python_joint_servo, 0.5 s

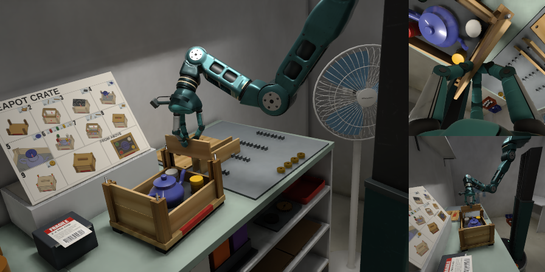R joints -29 26 94 47 -107 117, 416 284 196, -4 7 -100, 36 -93 -8, 4, tips 0 -16 153, 7 4 149, -7 4 149. Torso joints 838. Base. Camera -505 752 619, 81 -46 -37, -53 -84 -11
arm.servo_j([-0.500, 0.446, 1.649, 0.815, -1.860, 2.049])
arm.gripper.move(0.004)
arm.move_thumb(0.000, -0.016, 0.153)
arm.move_index(0.007, 0.004, 0.149)
arm.move_middle(-0.007, 0.004, 0.149)
torso.move(0.838)
base.move(0.000, 0.000, 0.000)

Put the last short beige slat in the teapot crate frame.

arm.servo_j([-0.502, 0.435, 1.658, 0.805, -1.850, 2.048])
arm.gripper.move(0.000)
arm.move_thumb(0.000, -0.004, 0.147)
arm.move_index(0.000, 0.000, 0.145)
arm.move_middle(0.001, -0.001, 0.145)
